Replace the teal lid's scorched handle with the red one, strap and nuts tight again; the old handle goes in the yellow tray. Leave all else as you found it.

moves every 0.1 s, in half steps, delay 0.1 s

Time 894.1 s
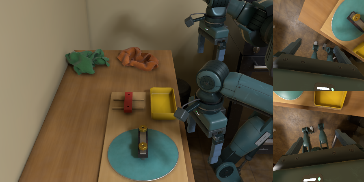C534 R564621478500600500469500595110e554578551 L543641391500600500469500595110e609595355

hold
B504503505
B513510517
B524519532
B531525541
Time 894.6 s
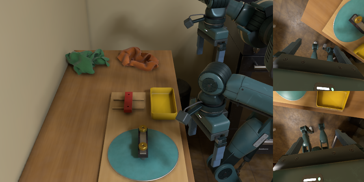C534 R561621473500600500466500594110e552578547 L544641386500600500466500594110e609595352

B531525541
B525520532
B513510517
hold
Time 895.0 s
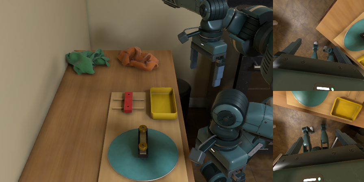C534 R554621449500600501456499590110e536578522 L545641361500600500456500590110e615595335

hold
hold
hold
hold
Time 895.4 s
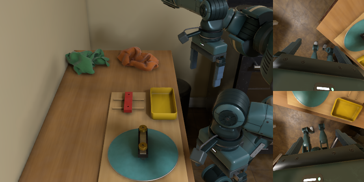C534 R554621450500600500456500590110e535578521 L545641361500600500456500590110e615595334

hold
R488506493500534500495
R477514483500572500488
R469520478500596500500e502490489
